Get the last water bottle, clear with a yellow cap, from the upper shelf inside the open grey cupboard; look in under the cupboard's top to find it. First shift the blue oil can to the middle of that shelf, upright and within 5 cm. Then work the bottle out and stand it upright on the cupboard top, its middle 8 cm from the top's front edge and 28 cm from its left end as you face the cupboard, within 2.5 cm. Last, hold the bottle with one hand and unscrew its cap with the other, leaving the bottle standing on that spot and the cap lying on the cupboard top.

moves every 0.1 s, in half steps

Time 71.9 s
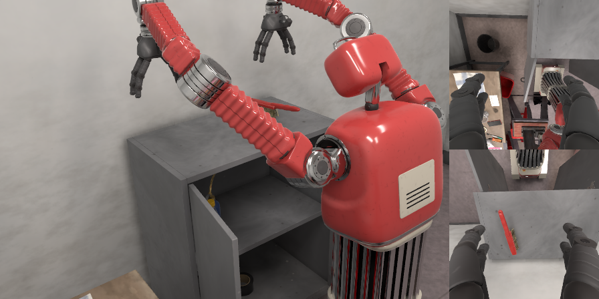C525 R539603668500600500417500444126t518426647i518574647m482574647r482426647e602577628 L445597573500600500583500556126t518574647i518426647m482426647r482574647e483577511

R501498498 L501496498
R511514495498492496500
R525540489491478491500e540492526
R541562480486466485500e561500546
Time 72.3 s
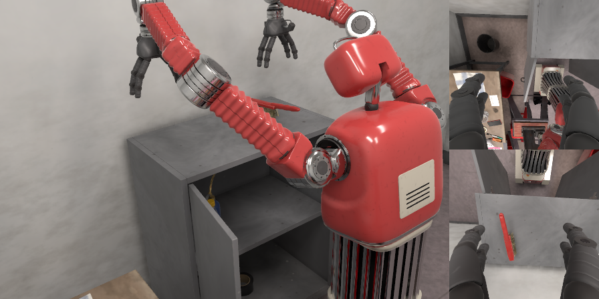C525 R543609667505600496424501435126t518426647i518574647m482574647r482426647e606576631 L445597573500600500583500556126t518574647i518426647m482426647r482574647e483577511

R549576476484462484500e567512558
R551580470485460487500e567520561 L501498498
R554580463487458488500
R558578458488458489500
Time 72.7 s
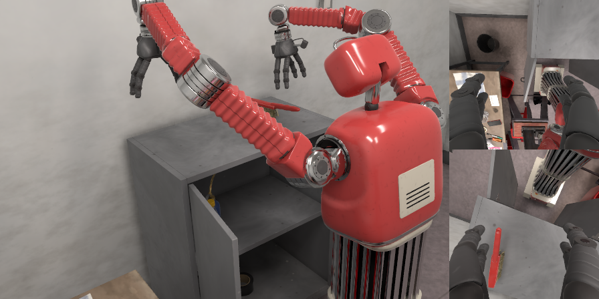C525 R554627660518598489448500414126t518426647i518574647m482574647r482426647e621579643 L445597573500600500583500556126t518574647i518426647m482426647r482574647e483577511

R557576455489460492500
R558578453489460492500e549514528
R559574456490460493500e544512522
R560574454494458495500e544514522
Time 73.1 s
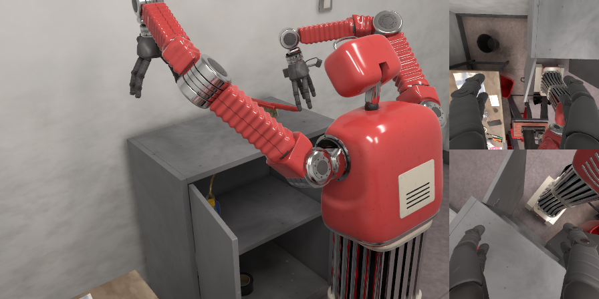C525 R566643651526596489474496404126t518426647i518574647m482574647r482426647e632582649 L445597573500600500583500556126t518574647i518426647m482426647r482574647e483577511

R558574453494458498500e542518523
R561578453493456500500e541522522
R557578455494456501500e538524522
R553582457498454506500e534528522
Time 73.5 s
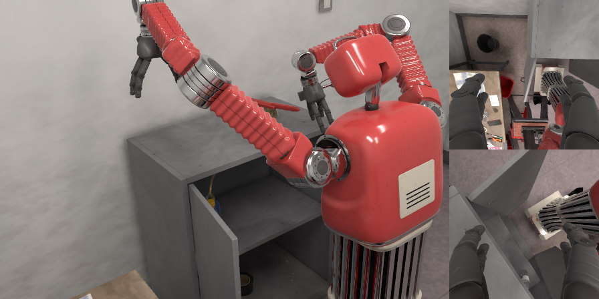C525 R580663640529596496511492401126t518426647i518574647m482574647r482426647e641587654 L445597573500600500583500556126t518574647i518426647m482426647r482574647e483577511

R549586456497450510500e532530523
R535586461499450514500e525532523
R518588464500448520500e517536524
R494582471500452527500e505542524
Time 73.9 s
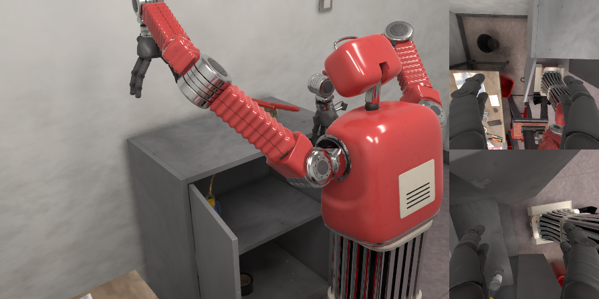C525 R585683632516599505550497413126t518426647i518574647m482574647r482426647e646594659 L445597573500600500583500556126t518574647i518426647m482426647r482574647e483577511

R473582476501454533500e499546526
R454574479500458534500e487548525
R439572478499462536500e477554525
R433574474498470533500e459556522
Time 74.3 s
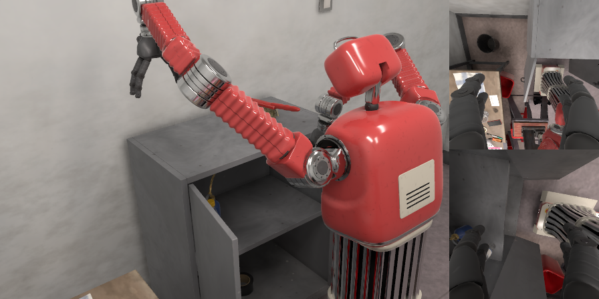C525 R574700628488599505573512432126t518426647i518574647m482574647r482426647e643604665 L445597573500600500583500556126t518574647i518426647m482426647r482574647e483577511

R433574469500478527500
R433574469502490521500
R431574470506504519500
R425570473509518519500
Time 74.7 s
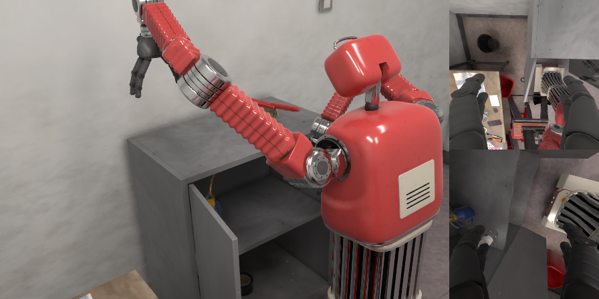C525 R558717620473596507573525436126t518426647i518574647m482574647r482426647e627618667 L445597573500600500583500556126t518574647i518426647m482426647r482574647e483577511

R419560476511532523500
R413546474509540529500
R414530472507546532500
R418518473504548535500
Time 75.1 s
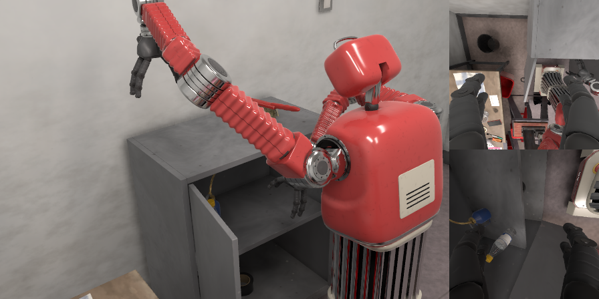C525 R539727615458588522544541420126t518426647i518574647m482574647r482426647e607636663 L445597573500600500583500556126t518574647i518426647m482426647r482574647e483577511

R427506475502548536500
R434498475499548536500
R441490475498546538500
R450484474496546536500
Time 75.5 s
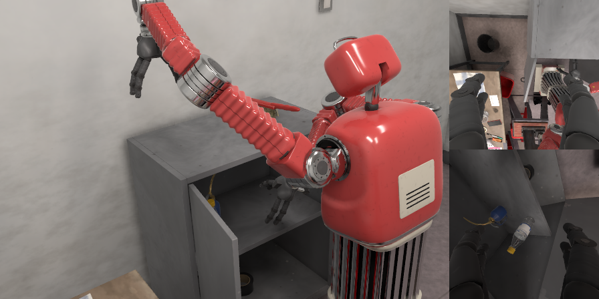C525 R525726610447576538502546411126t518426647i518574647m482574647r482426647e595652656 L445597573500600500583500556126t518574647i518426647m482426647r482574647e483577511

R457482474493544537500
R463478476492542536500e460534459
R472478480491540533500e464522462
R482482484494530525500
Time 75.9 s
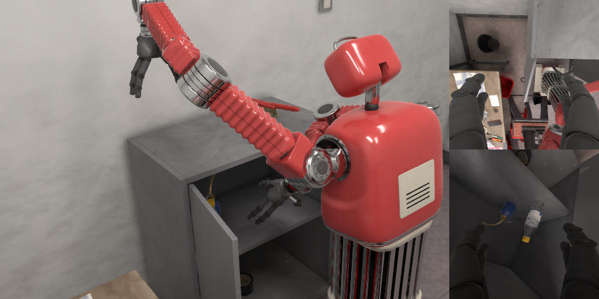C525 R517722606443564551463536414126t518426647i518574647m482574647r482426647e587660647 L445597573500600500583500556126t518574647i518426647m482426647r482574647e483577511

R491490491497516515500
R497494498
hold
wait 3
R503496500
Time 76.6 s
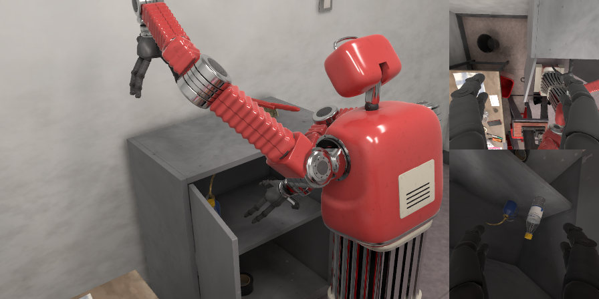C525 R516721605443562553458533416126t518426647i518574647m482574647r482426647e586663645 L445597573500600500583500556126t518574647i518426647m482426647r482574647e483577511

hold
R501496498
hold
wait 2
Re508522499
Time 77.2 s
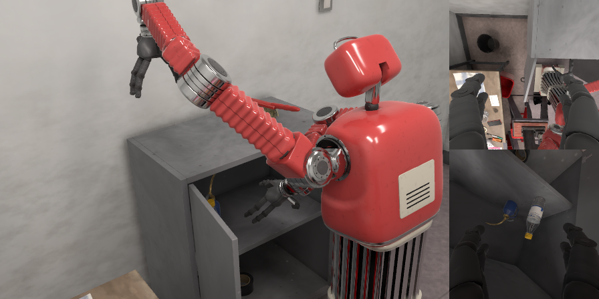C525 R516721605443562553458533416126t518426647i518574647m482574647r482426647e586662645 L445597573500600500583500556126t518574647i518426647m482426647r482574647e483577511

Re523550499
Re531568498
Re533574492
Re532570486
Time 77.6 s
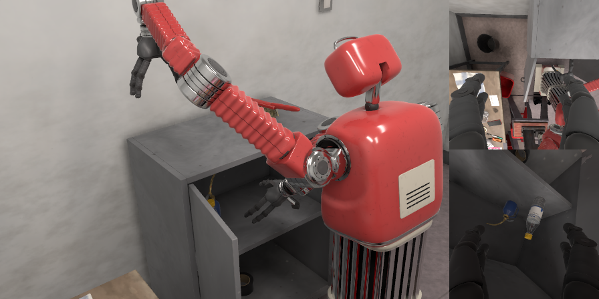C525 R516721605443563553458533415126t518426647i518574647m482574647r482426647e592675644 L445597573500600500583500556126t518574647i518426647m482426647r482574647e483577511

Re533570482
Re532566479
Re531566473
Re532564469
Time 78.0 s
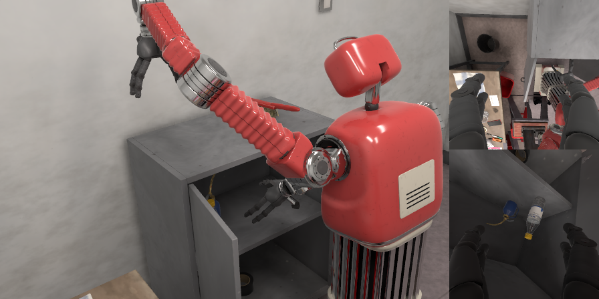C525 R516721605443563553458533415126t518426647i518574647m482574647r482426647e599690639 L445597573500600500583500556126t518574647i518426647m482426647r482574647e483577511

Re531560463
Re531558461
Re532558456
Re529554452
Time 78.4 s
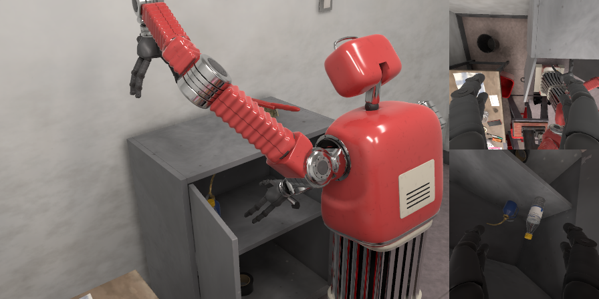C525 R516721605443563553458533415126t518426647i518574647m482574647r482426647e606703631 L445597573500600500583500556126t518574647i518426647m482426647r482574647e483577511

Re527550448
Re528548444
Re526546440
Re526542437
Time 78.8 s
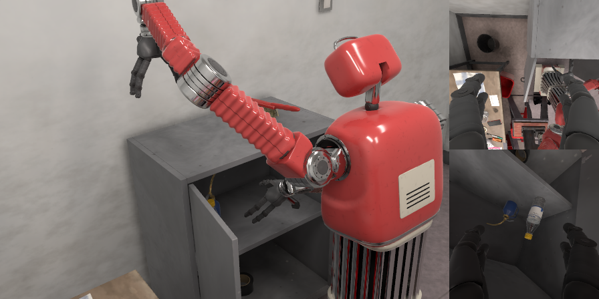C525 R516721605443563553458533415126t518426647i518574647m482574647r482426647e612714619 L445597573500600500583500556126t518574647i518426647m482426647r482574647e483577511

Re525538434
Re522532432
Re520528431
hold
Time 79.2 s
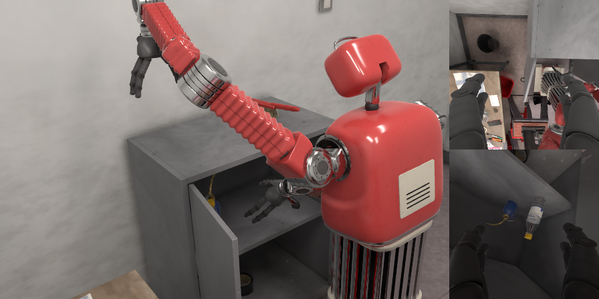C525 R516720605443563553458533415126t518426647i518574647m482574647r482426647e616721604 L445597573500600500583500556126t518574647i518426647m482426647r482574647e483577511

hold
hold
hold
hold
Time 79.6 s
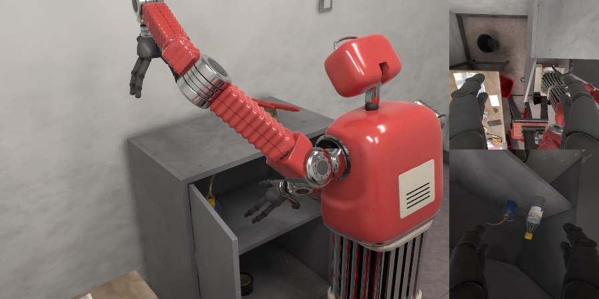C525 R516721605443562553458534416126t518426647i518574647m482574647r482426647e617722603 L445597573500600500583500556126t518574647i518426647m482426647r482574647e483577511

R500500500e503506492 L501500498
R500510500e504514491 L500510500e497512500
R501522498e502526494 L499522502e496524502
R501532498e500538497 L499534502e496536502
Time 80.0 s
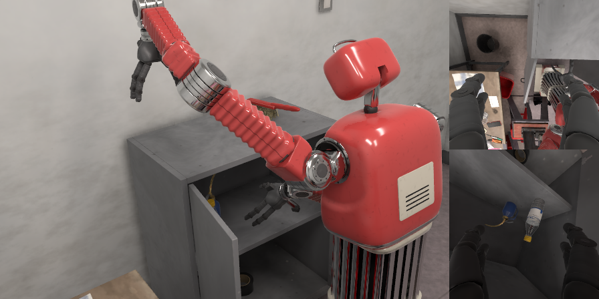C525 R517725605443563553458533416126t518426647i518574647m482574647r482426647e617725601 L445601573500600500583500556126t518574647i518426647m482426647r482574647e482580511

R501540498e500546497 L495550506497500498500e490546507
R501548498e502548497 L489566515495500496500e484552516
R500550500e504548498 L488574521495500496500e482552519
R500544500498500499500e500546497 L489566519495500496500e483550520
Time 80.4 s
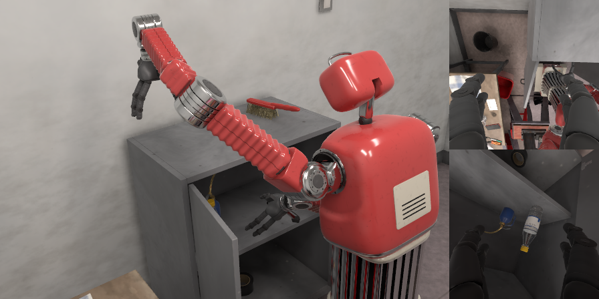C525 R516736605443563553458533415126t518426647i518574647m482574647r482426647e618735601 L443617577503600496583500556126t518574647i518426647m482426647r482574647e479591514

R501538498e498544496 L489558515495500496500e486548519
R501534498e498544496 L491554513495500496500e488546521
R501536498e498544499 L489556515495500496500e488546521
R501536498e498544499 L491556516497500498500e488548521
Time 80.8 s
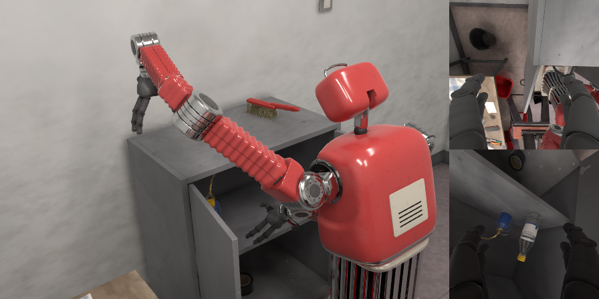C525 R517745605443563553458533415126t518426647i518574647m482574647r482426647e617745600 L440630580505600493583500556126t518574647i518426647m482426647r482574647e476601519

R503538500e500546497 L490562517495500496500e485550521
R500538500e500546497 L488564516495500496500e485550521
R500538500e498544496 L488564516495500496500e485550521
R500536500e498544496 L489562515495500496500e485550521
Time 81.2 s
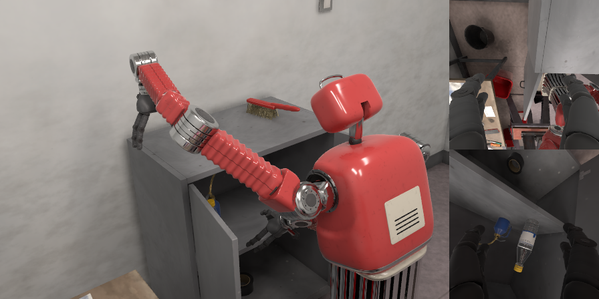C525 R517754605443563552458533415126t518426647i518574647m482574647r482426647e617755600 L438645584508599489583500556126t518574647i518426647m482426647r482574647e473612523

R501536498e498546496 L489562515495500496500e485552524
R500536500e498546496 L488564516495500496500e485552524
R500536500e499546494 L490566517492500497500e484554526
R500534500e500544493 L491564516492500497500e484552526
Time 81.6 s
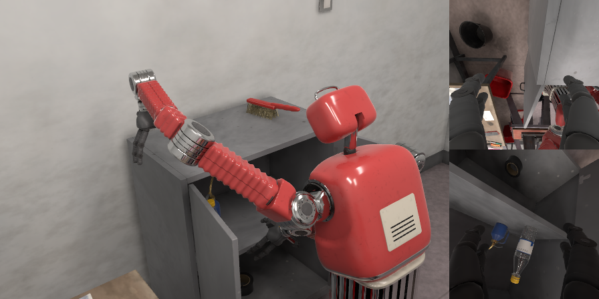C525 R517762605443563552458533415126t518426647i518574647m482574647r482426647e617765598 L435660588511598484583500556126t518574647i518426647m482426647r482574647e470624529

R500532500502500501500e499544492 L489562515495500496500e484550523
R501528498e497544490 L491554513495500496500e488548521
R501518498e495538489 L494536508e491538516
R500504500502500501500e497520490 L498516503
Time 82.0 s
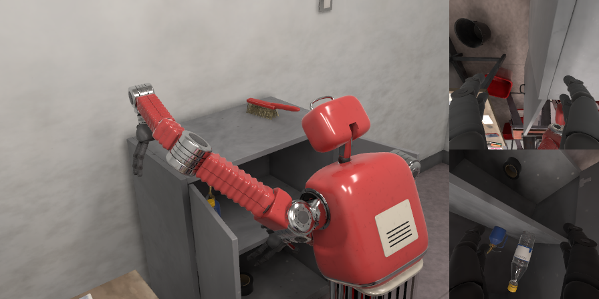C525 R517768605443563553458533415126t518426647i518574647m482574647r482426647e616774596 L433670590513597481583500556126t518574647i518426647m482426647r482574647e467634534

L501502498
hold
hold
hold
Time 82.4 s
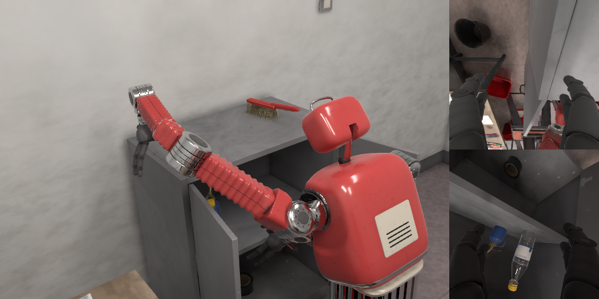C525 R516768605443562553458534416126t518426647i518574647m482574647r482426647e616775596 L433671590513597481583500556126t518574647i518426647m482426647r482574647e467634534

R500496503
R496478526491492499500t500504500i500496500m500496500r500504500
R490458552482482497500t500507500i500493500m500493500r500507500
R484446570478476496500t500510500i500490500m500490500r500510500
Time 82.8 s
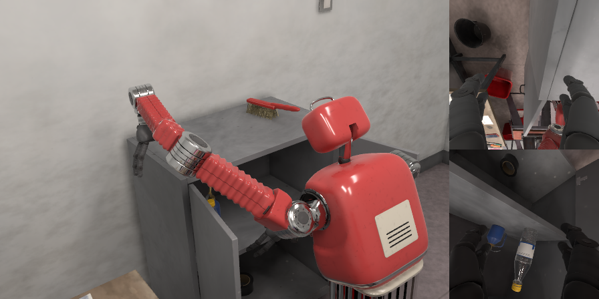C525 R515762613439567542467526410120t518432647i518568647m482568647r482432647e614774599 L433671590513597481583500556126t518574647i518426647m482426647r482574647e467635534

R480442582476474495500t500505501i500494502m500494502r500506502
R477450590478474496500t500519503i500470503m500470503r500530503
R475458596481474496500t500498499i500499499m500499499r500501499
R475470600484476498500t500498498i500503497m500503497r500497497
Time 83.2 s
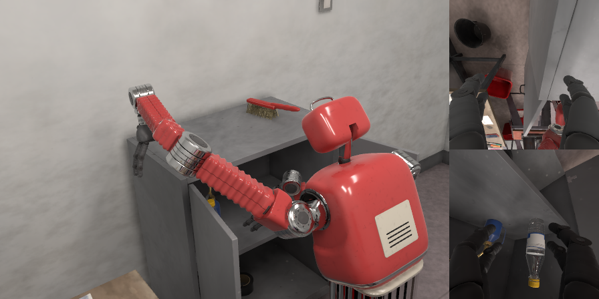C525 R509752633436574518486512402097t518441648i518553649m482553649r482447649e604769613 L433671590513597481583500556126t518574647i518426647m482426647r482574647e467635534

R472480601486480502500t500500499i500499499m500499499r500501499e473472562
R470496599489484505500t500500499i500505498m500505498r500495498e484476553
R470508599491486506500i500504499m500504499r500496499e493478551
R470522599493490510500e502482546
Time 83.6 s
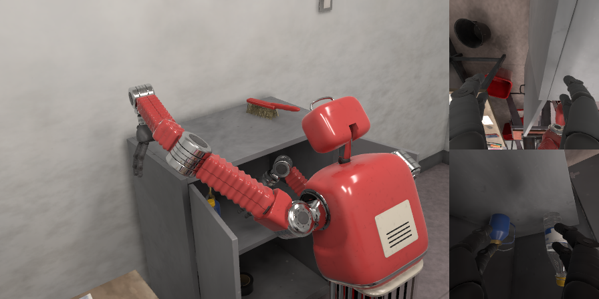C525 R502753655432573503498503400105t518439647i518560647m482560647r482440647e599763626 L433671590513597481583500556126t518574647i518426647m482426647r482574647e467635533

R469532594495492514500e507488535
R470542589497494515500e509492526
R472548583498498516500
R475548568498500516500
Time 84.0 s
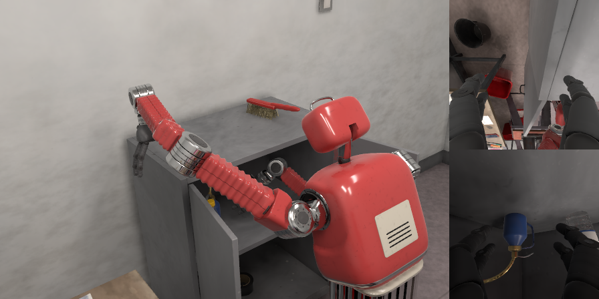C525 R495762674424565498502500400107t518438646i518561646m482561646r482439646e600761633 L433671590513597481583500556126t518574647i518426647m482426647r482574647e467635533

R483540552499502514500
R489526532500502510500
R495512514
R499502502502500501500
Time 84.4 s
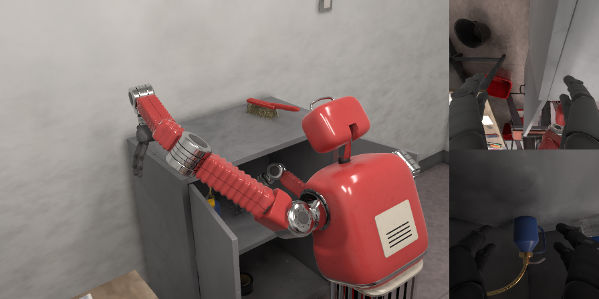C525 R493767681420560498502499400107t518438646i518561646m482561646r482439646e601760635 L433671590513597481583500556126t518574647i518426647m482426647r482574647e467635533

hold
hold
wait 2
R500496497
hold
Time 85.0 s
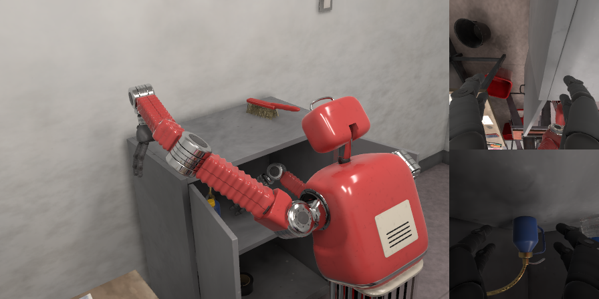C525 R493767680420560498502500400107t518438646i518561646m482561646r482439646e601760635 L433671590513597481583500556126t518574647i518426647m482426647r482574647e467635534

hold
hold
R473506503500488507500t500501500i500499500m500499500r500501500
R447516506499476512500
R435518505499476512500
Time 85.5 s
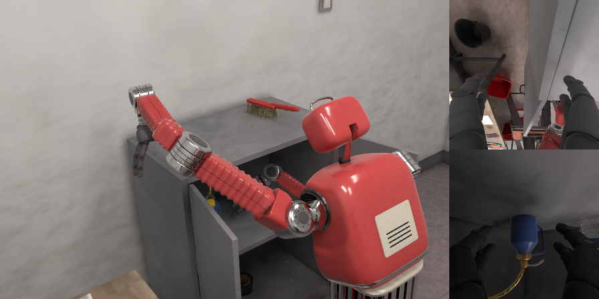C525 R487769681418557491511500401106t518439646i518561646m482561646r482439646e598757637 L433671590513597481583500556126t518574647i518426647m482426647r482574647e467635534

R433514501499478512500
R441510497500484507500
R452506495499490504500t500502500i500498500m500498500r500502500
R461502492t500501500
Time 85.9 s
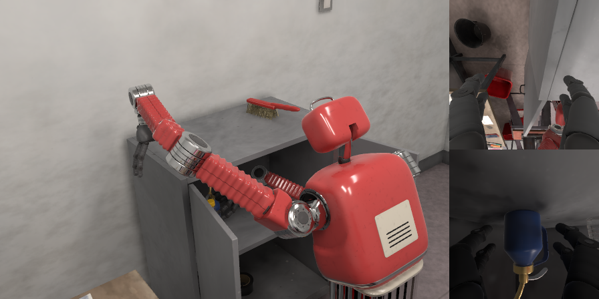C525 R474772680417551480524500403105t518440646i518560646m482560646r482440646e588747642 L433671590513597481583500556126t518574647i518426647m482426647r482574647e467635533

R470498493t500509502i500486502m500486502r500514502
R482496494500500500500t500501500i500498500m500498500r500502500
Rt500502500i500496500m500496500r500504500
Rt500498499i500504499m500504499r500496499
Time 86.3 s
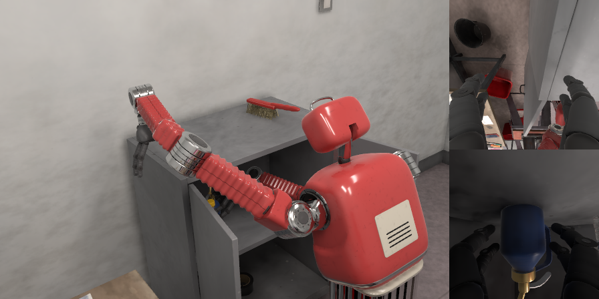C525 R469772679417551479524500403094t518443647i518554647m482554647r482446647e584743642 L433671590513597481583500556126t518574647i518426647m482426647r482574647e467635533

Ri500500499m500500499r500500499
Rt500502500i500496500m500496500r500504500
Rt500506500r500505500
Rt500507500i500495500m500495500r500505500
Ri500495500m500495500r500505500
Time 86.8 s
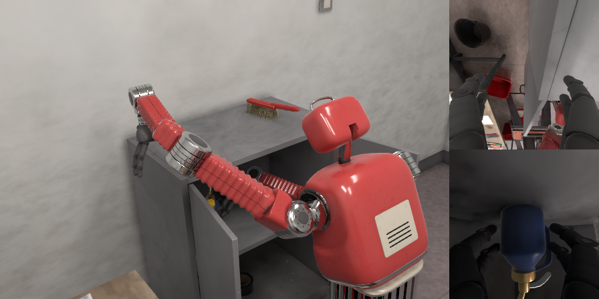C525 R470772679417551479524500403088t518447647i518551647m482551647r482449647e584743642 L433671590513597481583500556126t518574647i518426647m482426647r482574647e467635534

Ri500495500m500495500r500505500
Rt500502500i500495500m500495500r500505500
Rt500503500i500495500m500495500r500505500
Rt500504500i500495500m500495500r500501500
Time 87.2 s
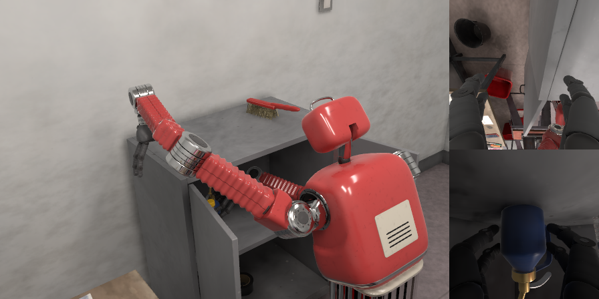C525 R470772679417551479524500403077t518451647i518545647m482545647r482454647e584743642 L433671590513597481583500556126t518574647i518426647m482426647r482574647e467635534

Rt500504500i500495500m500495500
Rt500504500i500495500m500499500r500499500
Rt500504500i500499500m500501500
Rt500504500i500493500m500493500r500508500
Rt500516498i500476496m500475496r500525497
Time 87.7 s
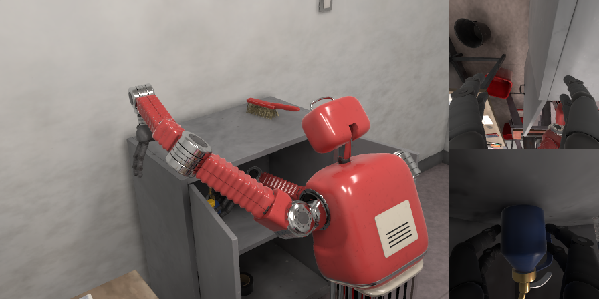C525 R470772679417551479524500403069t518456647i518541647m482542647r482455647e584743642 L433671590513597481583500556126t518574647i518426647m482426647r482574647e467635534

Rt500527495i500461489m500460489r500540491
Rt500531493i500457485m500457486r500544487
Ri500458486
R501492498m500458487r500543488
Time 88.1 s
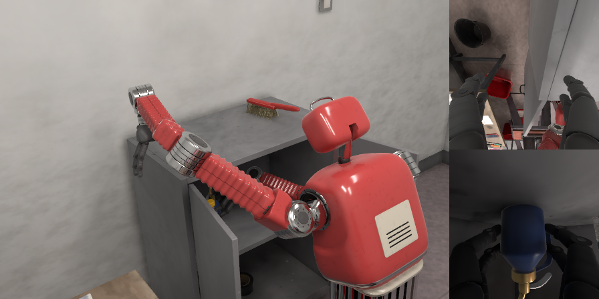C525 R469772679417551479524500403066t519457646i518539646m482540646r482457646e584743642 L433671590513597481583500556126t518574647i518426647m482426647r482574647e467635534

R501486498t500529494
R500478500
R500476500
hold
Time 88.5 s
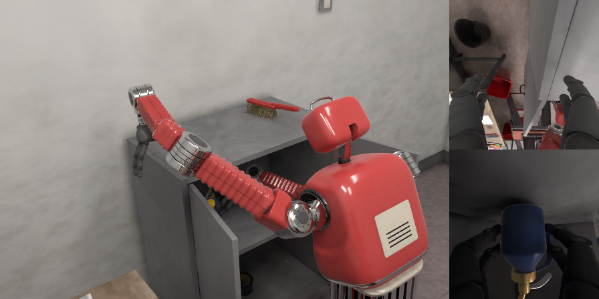C525 R469769679417551479524500403066t519457646i518539646m482540646r482456646e584743642 L433671590513597481583500556126t518574647i518426647m482426647r482574647e467635533

R503490500
hold
hold
R527496497502510501500e524540478
